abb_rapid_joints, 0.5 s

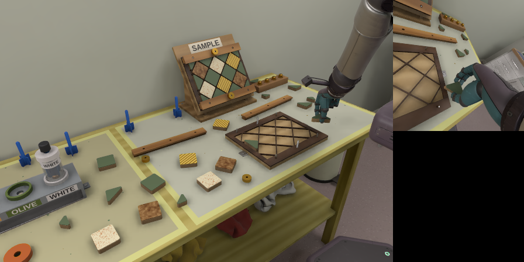R joints -79 55 -55 139 -48 -7 131, 369 46 74, 1 0 -100, 76 -65 1, 26, tips 15 26 124, 24 68 125, 6 67 125, -10 42 57, -22 41 52. Torso joints 724. Base. Camera -203 880 610, 74 -41 -53, -51 -86 -4
MoveAbsJ [-79.0,54.7,-54.7,139.2,-47.7,-6.5,130.6], vmax, fine, tool0;
g_MoveTo 26.5;
Set_thumb [15.1,25.7,124.2];
Set_index [24.0,67.5,124.9];
Set_middle [6.2,66.8,125.3];
Set_ring [-9.7,41.8,56.7];
Set_little [-21.7,40.8,52.0];
Set_torso [723.9];
Set_base [0.0,0.0,0.0];

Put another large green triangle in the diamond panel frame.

MoveAbsJ [-97.0,72.3,-64.3,140.8,-42.1,-36.1,114.9], vmax, fine, tool0;
g_MoveTo 11.5;
Set_thumb [16.2,37.7,121.2];
Set_index [23.0,62.5,123.9];
Set_middle [6.2,60.8,123.3];
Set_ring [-10.7,42.8,55.7];
Set_little [-21.6,41.8,51.0];
